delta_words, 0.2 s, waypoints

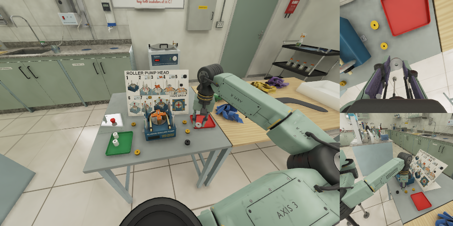R 146 406 405, 0 100 0, 97 0 -23, 31. Base. Camera 1311, 0 65 76, 100 0 0

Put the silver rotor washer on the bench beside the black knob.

R right 12 down 56 near 4 tipaway 0 close 6 B500500500
